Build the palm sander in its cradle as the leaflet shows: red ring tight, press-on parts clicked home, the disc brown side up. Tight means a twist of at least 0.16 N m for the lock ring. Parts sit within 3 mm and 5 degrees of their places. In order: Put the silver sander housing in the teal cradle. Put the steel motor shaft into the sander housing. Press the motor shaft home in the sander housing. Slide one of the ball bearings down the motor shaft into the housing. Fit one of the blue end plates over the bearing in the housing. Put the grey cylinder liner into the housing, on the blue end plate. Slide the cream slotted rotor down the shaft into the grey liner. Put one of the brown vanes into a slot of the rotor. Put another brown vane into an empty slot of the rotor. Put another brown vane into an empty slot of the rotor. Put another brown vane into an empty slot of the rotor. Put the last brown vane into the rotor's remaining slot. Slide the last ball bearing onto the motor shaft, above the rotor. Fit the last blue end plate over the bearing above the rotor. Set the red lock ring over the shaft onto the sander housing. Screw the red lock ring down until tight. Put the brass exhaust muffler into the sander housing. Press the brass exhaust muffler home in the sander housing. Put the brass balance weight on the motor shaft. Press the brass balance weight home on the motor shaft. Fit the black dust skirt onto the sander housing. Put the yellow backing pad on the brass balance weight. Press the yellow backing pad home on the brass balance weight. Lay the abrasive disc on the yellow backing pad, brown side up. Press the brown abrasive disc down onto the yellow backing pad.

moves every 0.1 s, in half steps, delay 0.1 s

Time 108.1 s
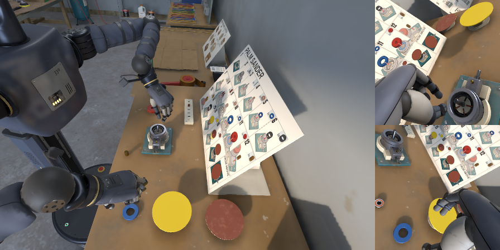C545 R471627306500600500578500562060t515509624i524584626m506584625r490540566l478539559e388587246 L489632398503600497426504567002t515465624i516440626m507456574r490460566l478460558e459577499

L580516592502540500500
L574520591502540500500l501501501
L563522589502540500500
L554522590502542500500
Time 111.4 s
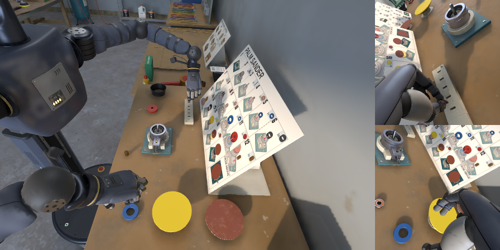C545 R471627307500600500578500562060t515509624i524584626m506584625r490540566l478539559e388587246 L515643444500600500486500599000t515459624i516446625m507456571r490460563l479461557e448584508

L474472417500444500500m500500497
L472480415500442500500m500500497r500500497
Re500502500 L472480419500446500500m500500497r500500497l500500498e508482497
L467480422498448500500e514478489
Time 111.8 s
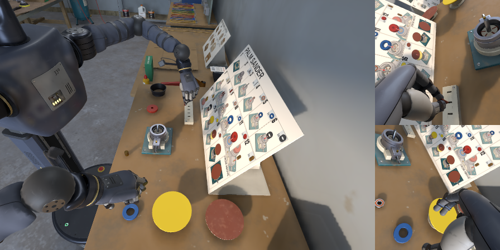C545 R471627307500600500578500562060t515509624i524584626m506584625r490540566l478539559e388587246 L509638426500600501447499585000t515459624i516446625m507456567r490460559l479460553e447581508

L463482423498448500500m500500497r500499497l500500498e526490484
L457482424498446500500e536498474
L453482423500446500500m500500497l500499499
L446480420500446500500
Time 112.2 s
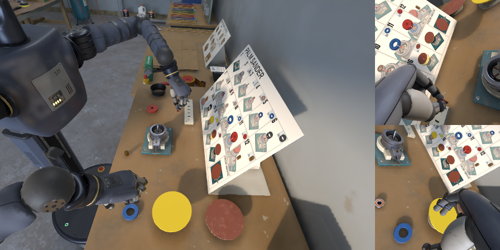C545 R471627307500600500578500562060t515509624i524584626m506584625r490540566l478539559e388588246 L499634409500600501419500558000t515459624i516446625m507456564r491459557l479459552e455579503

L437480413498440500500m500499498r499499499l500499499
L432480410498438500500
L436484419500444500500
L446492434502456500500r500498499l500499500
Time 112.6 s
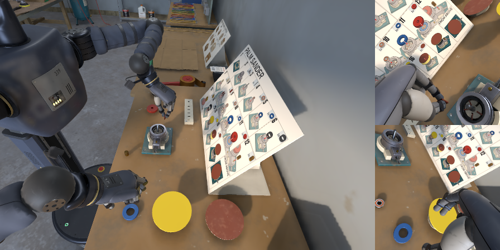C545 R471627307500600500578500562060t515509624i524584626m506584625r490540566l478539559e388588246 L485630391501600500402501521000t515459624i516446625m507455563r490458556l478459551e474577480

L467512461500472500500e541498416
L485524484500486502500
L496518499
hold
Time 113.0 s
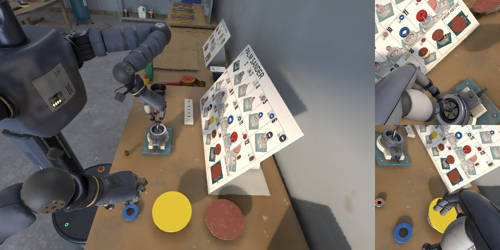C545 R471626307500600500578500562060t515509624i524584626m506584625r490540566l478539559e388588246 L482634388500600500401500511000t515459624i516446625m507455563r490457556l478458551e480578468

hold
hold
L500502498499496496500
L498504500499492492500
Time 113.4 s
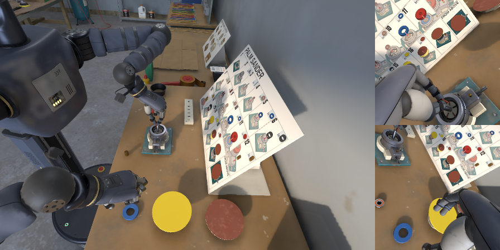C545 R471627307500600500578500562060t515509624i524584626m506584625r490540566l478539559e388588246 L482634388501600500401501510000t515459624i516446625m507455563r490457556l478458551e480578468

L496506501498492490500
L498508500499492492500
L498520500499494496500
L498532500
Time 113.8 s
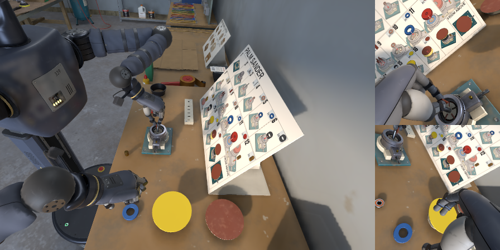C545 R471627307500600500578500562060t515509624i524584626m506584625r490540566l478539559e388588246 L481637388507600499400507504000t515459624i516446625m507455563r490457556l478458551e481580465

L500538500
L500538502
L500530500
L500518500
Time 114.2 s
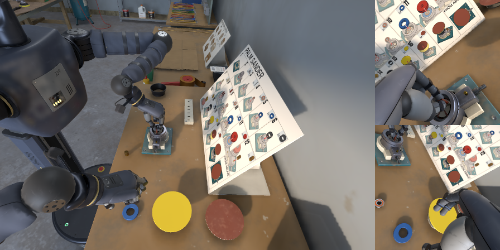C545 R471627307500600500578500562060t515509624i524584626m506584625r490540566l478539559e388588246 L482644388506600499400506504000t515459624i516446625m507455563r490457556l478458551e481586464

L500510500
L500508500
L500506500
hold
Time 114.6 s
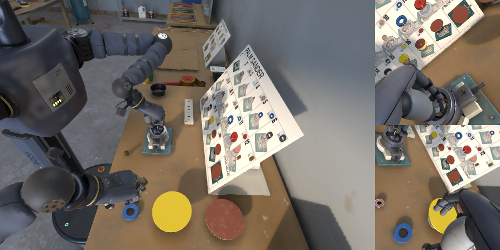C545 R471627307500600500578500562060t515509624i524584626m506584625r490540566l478539559e388588246 L482646388507600499400507504000t515459624i516446625m507455563r490457556l478458551e481587464

hold
hold
Ri500501500m500499500
Rt500495501i498506501m500489498
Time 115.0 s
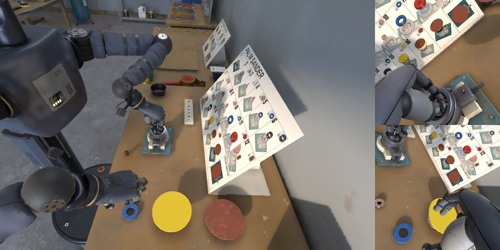C545 R471627307500600500578500562060t515509624i524585626m506584625r490540566l478539559e388588246 L482646388507600499400507504000t515459624i516446625m507455563r490457556l478458551e481587464

Rt500488500i495514500m499468479
Rt500482499i494518498m500462460
Rt500484498i493514497m500473455
Ri496508498m501490470
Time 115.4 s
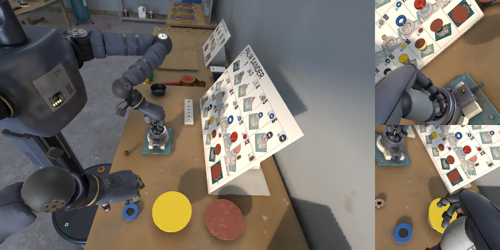C545 R471627307500600500578500562069t515490624i516604624m506544582r490540566l478539559e388588246 L482646388507600499400507504000t515459624i516446625m507455563r490457556l478458551e481587464

Rm501499488
Rm500500496
hold
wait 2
R498484502t500513502i500492502 Lt501496499i501504499
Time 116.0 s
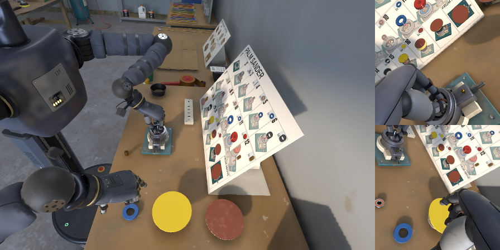C545 R471627307500600500578500562072t515488623i515606624m506544575r490540566l478539559e388588246 L482646388507600499400507504000t515459624i516446625m507455563r490457556l478458551e481587464

R497474507500496500500t500516500i499489502 Lt501500500i500501500
R488496528500488500500i500485500 Lt500502500i500499500
R480532552500478500500t500509494i500488495 Lt500503500i500497500
R475564569500472500500t500511487i500489489e523516504 Lt500504500i500496500
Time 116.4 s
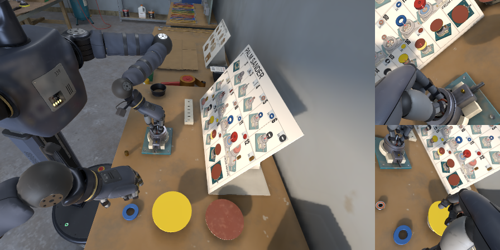C545 R468627313500600500572500569047t515505623i515589624m506544575r490540566l478539559e390589247 L482646388507600499400507504000t515462624i516445626m507455563r490457556l478458551e481587464

R472582576500468500500t501511484i501488483 L500498500i499496500
R470588576500466500500t501510487i501490487 L500482500t500503500m500501504r500502504l501502502
R470588574500468500500t500505494i501491493 L500462502l500501503e501472504
R474580565500472498500t500503498i500497498 L507436505500502500500m499501508r500502507l501502506e496456515
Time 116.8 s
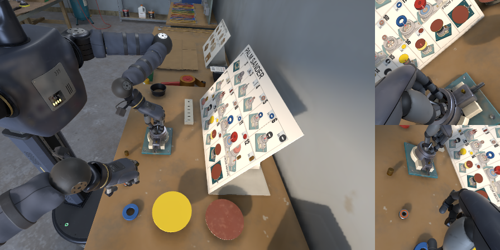C545 R463643327500600500556500583028t516517607i516576608m506544575r490540566l478539559e398597249 L482643388506600499400506504001t515465624i516441626m507456565r490458557l478459552e481584465

R480568550502478500500 L520420513500506500500l500501504e486446539
R488552528502488500500t500504499i500498499m501500498r500500499 L553432538502518500500r500500504l500500503
R494538511t500503500i500498500m501500500r500500501e503512506 L583452561502530502500m500500502r500500502l500500502
R499518504t500501500r499500500 L602462574503536504500m500500502r500500502
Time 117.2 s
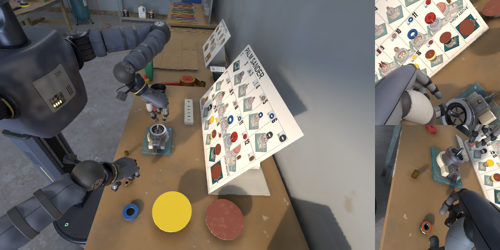C545 R459657336500600500544500590022t516521606i517573607m506544574r490540565l478539559e401603251 L492628395506600500402506517002t515465624i516440626m506457571r490459564l478460557e473575480

Rt500502499i500496499m500500498r500500498l501500499 L602468578500538502500m500500502r500500502
Rt500499500i500499500m499500500r500501500l501500501 L599470581500538502500m500500502l500500501
Rt500502500i500497500m500500499r500500499l501500500 L593466586502542502500
Rt501500501i500502501m500500502r500500501l500500501 L579462596502546502500m500500501
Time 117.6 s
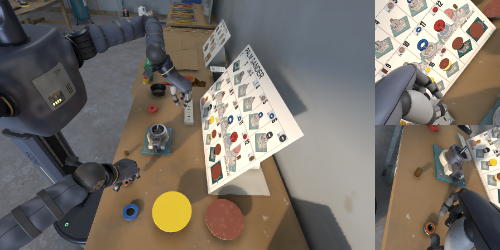C545 R459658336500600500545500590021t516521606i517570607m506544573r490540565l479539559e401603252 L511622410503600500409503541002t515465624i516440626m506457573r490459565l478460559e459575499

R500500500 L560458608502550502500l501501501
Rr500500501 L532456616500554502500
R500500500 L507454616500556502500
L493462605500552502500
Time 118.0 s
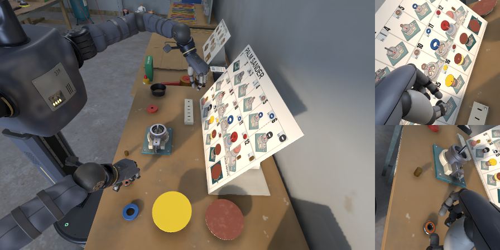C545 R460658336500600500545500590021t517522607i517572608m506544575r490540566l479539559e401603252 L522613434501600499430501572002t515465624i516440626m506457574r490459566l479461560e448576508

L490474587502544502500
L493500554502528502500
L495522521
L499522504502504502500
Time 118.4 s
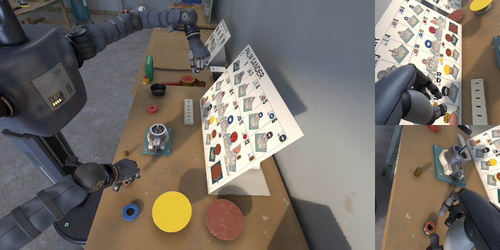C545 R459658336500600500545500589021t517522607i517572608m506544575r490540566l479539560e401603252 L520609449501600500451501587002t515465624i516440626m506457574r490459566l479461560e443577510

Le498496500
L500500500500500500500
hold
R500502500
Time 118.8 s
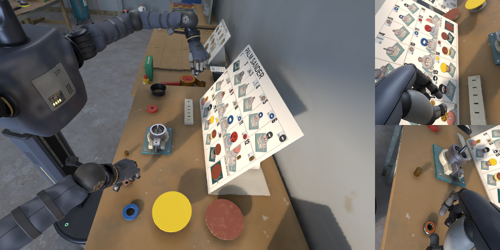C545 R460658336500600500545500589021t517522607i517572608m506544575r490540566l479539560e401603252 L520611450500600500452500588002t515465624i516440626m506457574r490459566l479461560e443577510

R500518500
R498534500
R498536498
R500530498
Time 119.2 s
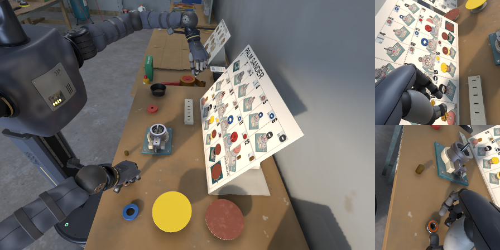C545 R459663336500600500545500590021t517522607i517572608m506544575r490540566l479539560e401605252 L520611450500600500452500588002t515465624i516440626m506457574r490459566l479461560e443577510

R500518500
R500506500
hold
hold
